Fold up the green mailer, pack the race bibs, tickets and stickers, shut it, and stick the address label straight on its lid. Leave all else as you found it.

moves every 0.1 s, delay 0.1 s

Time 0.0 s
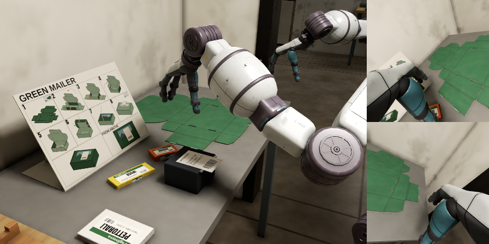C525 R610610618500600500436501577119t521486652i530630654m506630655e720571664 L499603515500600499564499423119t521513652i530370654m506370654e583600421

hold
R500505499e501528491 L500504500e500499496
R500513499e500573476 L500513499e499499490
R501523498499500499500e498605462 L501521499499500499500e498504487
R501522500e493607454 L500521500e497507488
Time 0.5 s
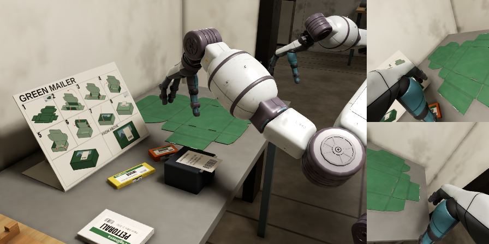C525 R610615617501600499436502577119t521486652i530630654m506630654e720594656 L500609515501600498564498423119t521513652i530370654m506370654e583601418

R500514501e489591450 L499513500e497504491
R500505502e488570451 L499504500501500501500e498499493
R500499501502501501500e491539466 Le500497496
Re496514485 L500498500
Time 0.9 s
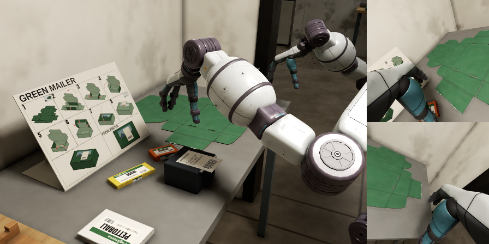C525 R610618618501600498436502577119t521486652i530630654m506630654e717620641 L499612515500600499564499423119t521513652i530370654m506370654e582601416

hold
hold
hold
Lt500504499i500495498m500498499
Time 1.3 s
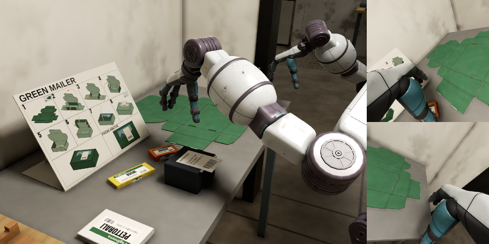C525 R610618618500600500437500577119t521486652i530630654m506630654e716624637 L499611515500600499564499423119t521513652i530370654m506370654e582601415

Lt498513494i500490495m500490495
Lt498521488i500477485m500480487
Lt502525483i500475482m500477484
Lt502519484i500479481m500479483
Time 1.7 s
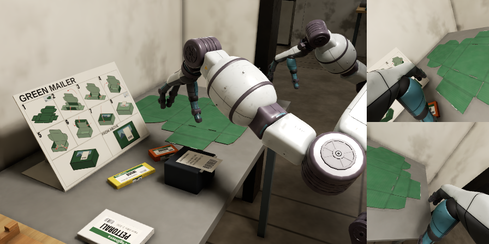C525 R610618618500600500437500577119t521486652i530630654m506630654e716624637 L499611515500600499564499423119t520534641i530352643m506352643e582601415

Lt504511489m500489489
Lt499504494i500495494m500494493
hold
hold
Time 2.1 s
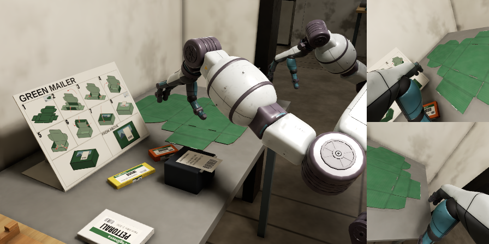C525 R610618618500600500437500577119t521486652i530630654m506630655e716624637 L499611515500600499564499423119t522544630i530340631m506340632e582601415

Rt500497499i500505498m500502499
Rt499487494i500516492m500510495
Rt498478488i500524484m500519487
Rt502474482i500525481m500522484
Rt499481485i500514486m500520483
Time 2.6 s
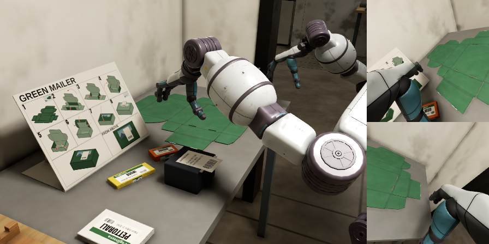C525 R610618618500600500437500577119t520471644i530647645m506643646e716624637 L499611515500600499564499423119t521544630i530340631m506340631e582601415

Rt500490490i500509489m500513488
Rt500496494
hold
hold
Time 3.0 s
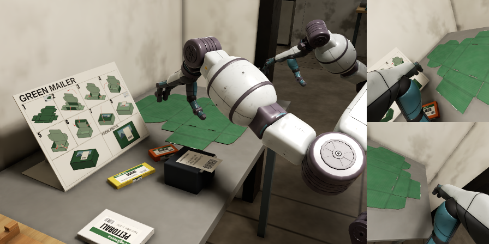C525 R610618618500600500437500577119t521456631i530658632m506659632e716624637 L499611515500600499564499423119t521544630i530340631m506340631e582601415

R508497507500497500500t500502501i500499502m500498502 L509497510500503500500t501498501i500502502m500502502
R516493514500493500500t500506504i500495505m500495505 L519495521500507500500t501494504i500506505m500505505
R525489523500489500500t500508508i500492508m500492508 L530491532500510500500t500492509i500509508m500508508
R529487527500487500500t500510509i500489509m500490509 L536489538500512500500t500490510i500511510m500510510
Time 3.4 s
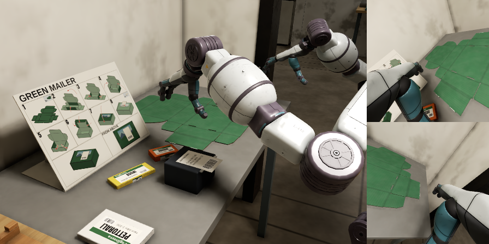C525 R614616621500600500432500573119t521459632i530657634m506657635e724622641 L504610521500600499559499419119t521540633i530344634m506343634e580600416

R531485529500487500500t500511509i500489509m500489509 L539488541501514500500t500489509i500511510m500511510
R531485529500487500500t500511507i500489509m500488509 L539489541501514500500t500490506i500511509m500512509
R532486529500487500500t500508505i500489508m500488508e550480515 L538490541501514499500i500511508m500512508
R532486529500486500500i500488508m500488508 L538489541500514499500t500496502i500512507m500512507
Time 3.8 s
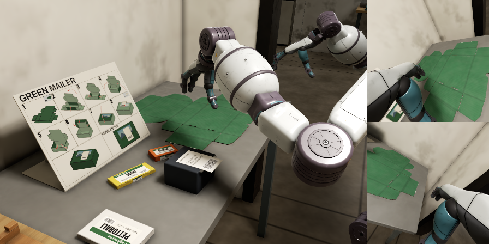C525 R626610633500600501419500559119t521472643i530644645m506644646e743615648 L520606537500600499543499410119t521528644i530357646m506356647e573595420

R532486529499486500500t500502502i500488507m500489507 L539489542501514499500t500497502i500512507m500511507
R531486529499487500500t500502502i500489506m500489505 L539489542501514500500i500511505m500511504
R531486530499487500500t500504502i500489503m500489502 L539489542501514500500t500496503i500511504m500511503e479495528
R531485529500487500500t500507504i500488502m500489501 L538488541501514499500t500493504i500511502m500511501e480502535
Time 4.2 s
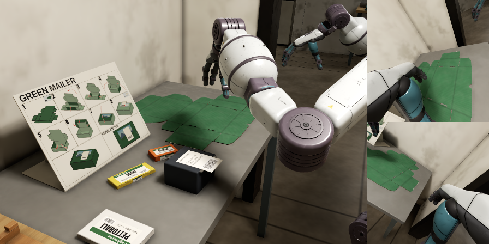C525 R638605643501600501410500544119t521476646i530632653m506631654e758608651 L533602551500600499527499404119t521524646i530369653m506369654e567590425

R531486529500487500500t500509505i500489500m500489500 L539489542501514499500t500490505i500509500m500511500e482509541
R531486529500487500500t500510505m500489500 L539489542501513500500t500489505i500509500m500511500e484512546
R531486530499487500500t500511504i500494499m500489500 L539489542501513500500t500489504i500508500m500511500e486515551
R531486528499487500500t500512502i500493500m500489500 L538489540500513499500t500489502i500510500m500511500
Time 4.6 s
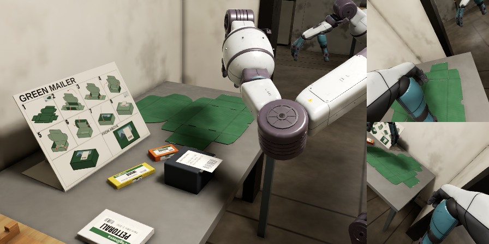C525 R652599656500600501403500524109t521486652i530616654m506616654e779597652 L551598570499600499506499400109t521513652i530384655m506384655e557594447

R526489524500489500500t500511501m500495500 L532491534500512499500t500490501i500509500m500505500
R519492518500492500500t500510500i500495500m500495500 L524493526501509499500t500490500i500503500m500505500
R510495509500495500500t500509499i500495500 L513496514501505500500t500491499i500503500
Rt500510500m500498500 Lt500491500
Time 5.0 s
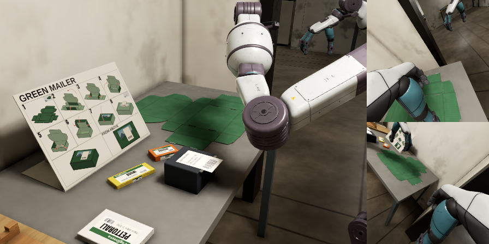C525 R661594665500600501400500510087t521500654i530609655m506607654e787591651 L563594583500600500491500400087t521500654i530392655m506393655e554597462

R500500499500500500500t500502500m500498500 Lt500499500i500499500
Rt500513501i500489500m500495500 Lt500493501i500507500m500504500
Rt500502500i500499500m499500500 L500500500t500500499i500501500m500500499
Rt500503500i500502500m500501500 Lt500498500m500499500 B499500501
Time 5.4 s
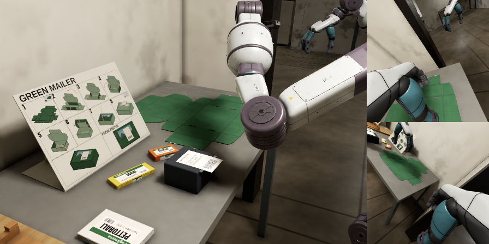C525 R662594665500600501400500509072t521510654i530601655m506603655e787591651 L563594583500600500490500400077t521493654i530396655m506396655e554597462

Rt500498499m500503500 Lt500499499m500498500 B492500508
Lt500492500i500504500m500502500 B479501521
Lt501481499i500512499m500507499 B464501536
Lt500499500i500499500m500499500 B452500548
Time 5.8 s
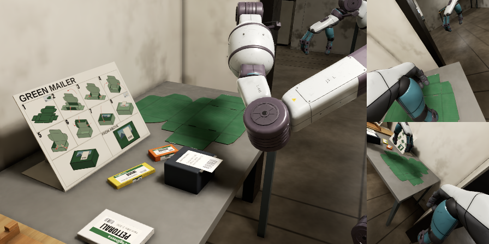C525 R658595661500600500400500506075t521510653i530606655m506606655e784591649 L563595575500600499494499400071t521488653i530397655m506395654e561597448

Lt500505500m500497500 B442500557
B436499563
B434499565
B436499564
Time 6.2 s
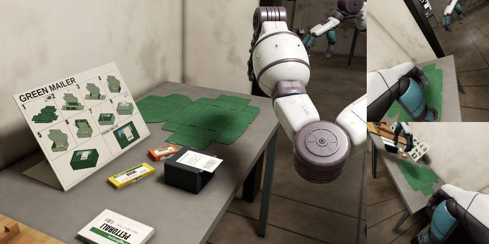C525 R650594631500600501401500489075t522510653i530606655m506606655e775591641 L570594531500600500510500401074t521489653i530395655m506394654e590597405

B441499559
B450500551
B461500539
B475500525
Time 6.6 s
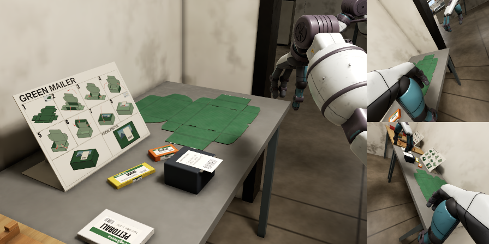C525 R647594602500600501404500474075t522510653i530606655m506606655e768591633 L584593491500600501526501403075t521489653i530395655m506394654e621597372

B489500511
hold
hold
hold
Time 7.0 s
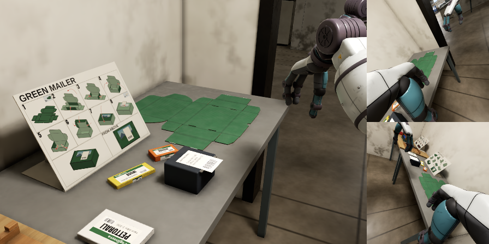C525 R647594597500600501404500471075t522510653i530606655m506606655e768591632 L587594484500600500529500404075t521489653i530395655m506394654e625597368

hold
hold
hold
hold
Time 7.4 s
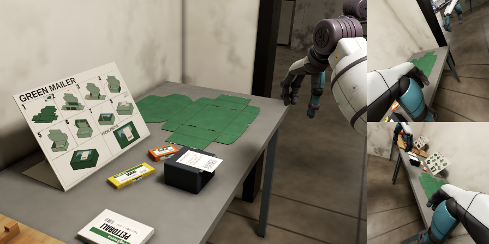C525 R646594597500600501404500471075t522510653i530606655m506606655e768591632 L587594484500600500529500404075t521489653i530395655m506394654e625597368

hold
hold
hold
R488504506500503500500 L488504507500497500500
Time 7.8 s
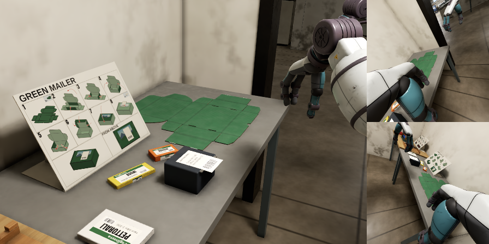C525 R646594597500600501404500471075t522510653i530606655m506606655e768591632 L586594484500600500529500404075t521489653i530395655m506394654e625597368

R473509513500506499500 L475509515499494499500
R458514521500509498500 L460514524499490499500
R449516525500511498500 L452517529498488499500
R446517526500513498500 L448518530498488499500
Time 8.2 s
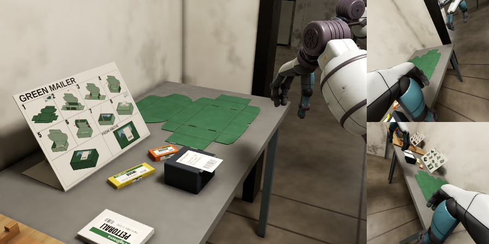C525 R635598603502600500402502479075t522510653i530606655m506606655e754595631 L575598491501600499539498408075t521489653i530395655m506394654e619600380

R446517526500513499500 L449517530499488500500
R447517526501513499500 L450516529499487500500
R447517526501513499500 L449517530499487500500
R446517526501512499500 L448517530499487500500
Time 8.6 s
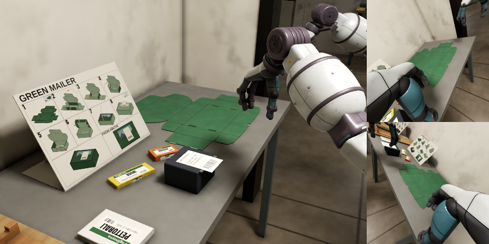C525 R613605614505600499400505497075t522510653i530606655m506606655e735598626 L555605502505600496554495416075t521489653i530395655m506394654e612601397

R446518527501512499500 L448518530499487501500
R446517527501513499500 L449517530499487501500
R446517527501513499500 L449516530499487501500
R446517526501513500500 L449516530499487500500
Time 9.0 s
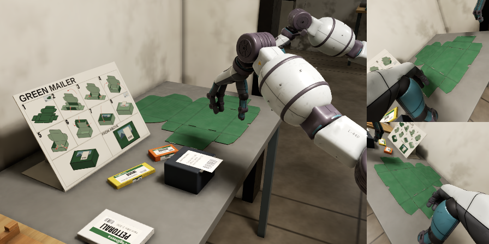C525 R591612624508600497401509515075t522510653i530606655m506606655e715597620 L534612514507600495568492427075t521489653i530395655m506394654e607599416

R446518526501512500500 L448517530499487500500
R447517527501513499500 L448518530498487501500
R447517527502513499500 L449517529498487501500
R448517525502512499500 L451517529499488501500
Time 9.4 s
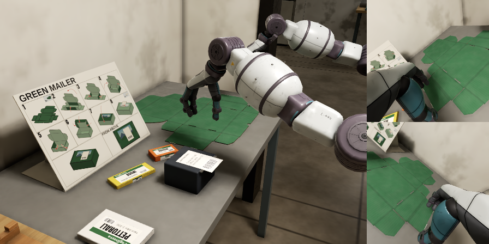C525 R570619635511599495406512532075t522510653i530606655m506606655e694590611 L513619526510599494580488441075t521489653i530395655m506394654e602592438

R451518524502511500500 L454518527499489501500
R463523519502509500500 L464523520499491502500
R477530512502506500500 L477529513499494502500
R490530506 L490530505
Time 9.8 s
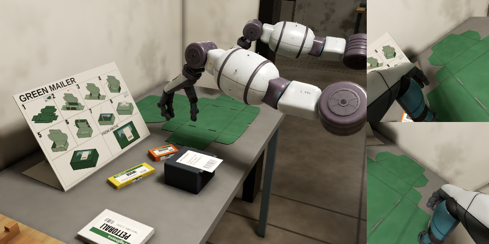C525 R552627643512599493411514544076t522510653i530606655m506606655e676580600 L497628536512599494587486453075t521489653i530395655m506394654e601582457

R496523503 L496523502
R500514502 L499515499
R500506500
hold
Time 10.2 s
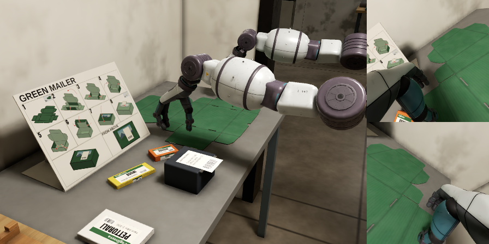C525 R550636644511599494412513546076t522510653i530606655m506606655e675581598 L495636537511599494588487454075t521489653i530395655m506394654e602583459

hold
R501508500 L502508499500499500500
R502514500 L504515498
R502517499 L504518498
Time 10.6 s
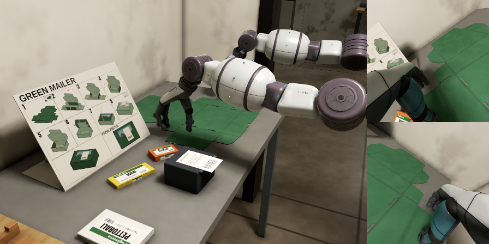C525 R551637644511599495412512546076t522510653i530606655m506606655e675583598 L495638536511599494588488454075t521489653i530395655m506394654e603585458

R500512500 L502513499
L500506499
R500501500
L500500500
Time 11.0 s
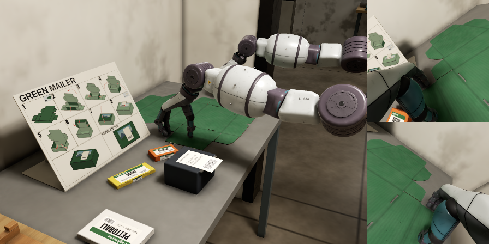C525 R551641644511599495412512546075t522510653i530606655m506606655e675584597 L496642536511599494588488455075t521489653i530395655m506394654e603587458

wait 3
R500501500 L500501500
R500502500i501500500
L500502500
hold
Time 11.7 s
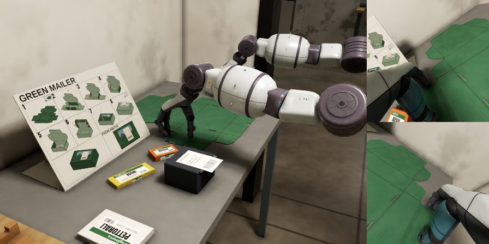C525 R551642644511599495412512546075t522510653i530606655m506606655e675584597 L496643536511599494588488455075t521489653i530395655m506394654e603587458

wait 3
L500501500
L500502500
R500502500
hold
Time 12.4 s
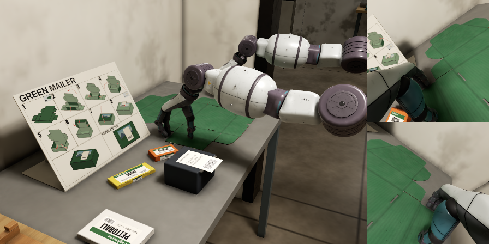C525 R551642644511599495412512546075t522510653i530606655m506606655e676584597 L496643536511599494588488455075t521489653i530395655m506394654e604587458

hold
hold
L500502500
R500503499i499500500
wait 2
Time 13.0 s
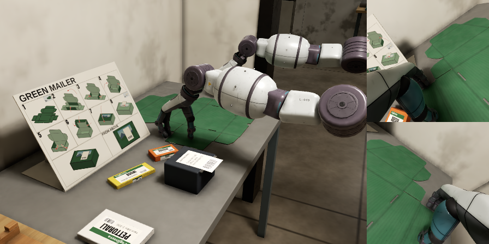C525 R551642644510599495412512546075t522510653i530606655m506606655e676584597 L496643536511599494588488455075t521489653i530395655m506394654e604587458

hold
R501503500i501500500
R504503499 L502502499
R508503498499499499500 L506502497i501499500
R515503494 L515503493500500500500
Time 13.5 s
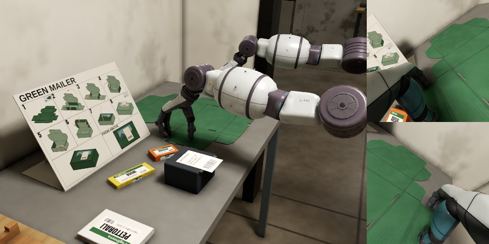C525 R552642643510599495412512545076t522510653i530607654m506606655e677586598 L497643535511599495588488454076t521490653i530394655m506394654e604589456

R522503490499500499500 L522503488
R528503486i500498500 L528503485
R530503485 L529503484i500502500
R531503485 L529503485i499503500
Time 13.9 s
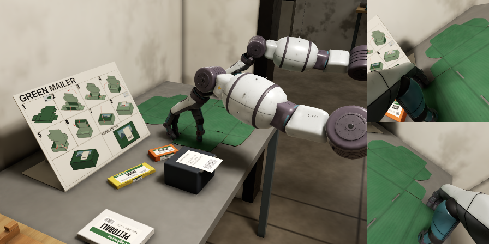C525 R562642638510599495411511545076t522510653i530606654m506606654e690596604 L507644530509599495588489454077t521490653i531392655m506394654e607600443

R531503485i500498500m500499500 L529503485m500501501
R532503485499501498500 L529503485
R532503484 L530503484i500503500
R531503484i500498501 L530503484500501498500
